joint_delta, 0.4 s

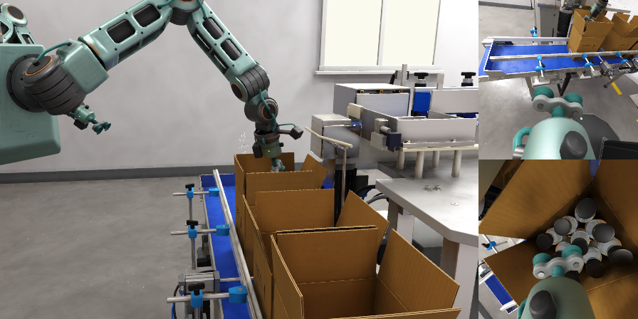R joints 128 13 -37 101 -24 -9 -133, 528 -527 249, 28 -11 -95, -90 -37 -23, 40. L joints 131 36 19 142 -20 18 87, 409 85 324, 36 -75 -55, -92 -38 -7, 40. Torso joints 627. Camera -417 -1115 578, 77 59 -25, 61 -79 0

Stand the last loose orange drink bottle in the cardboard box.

R618452450549485445491500 L500501500501500500499500
